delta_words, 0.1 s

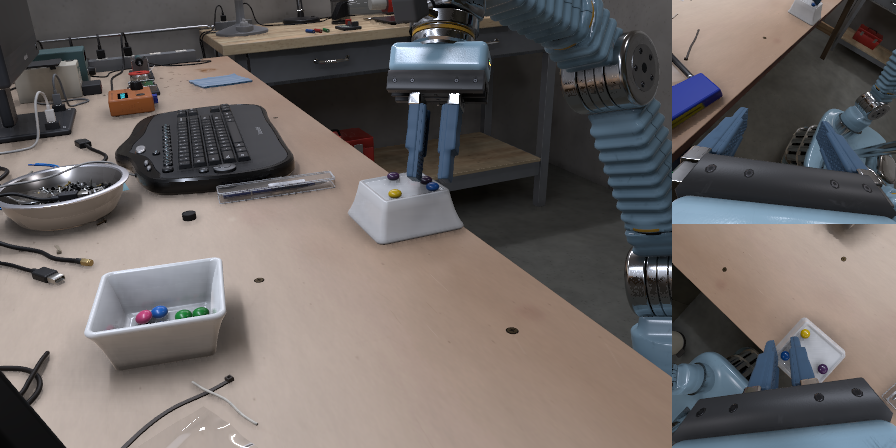R 82 201 594, -16 88 -46, -94 0 33, 20. L 330 222 261, -50 59 63, 74 -9 67, 94. Camera 1165, -2 39 92, 100 6 0

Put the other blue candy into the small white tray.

R down 6 near 1 L right 0 tipaway 0
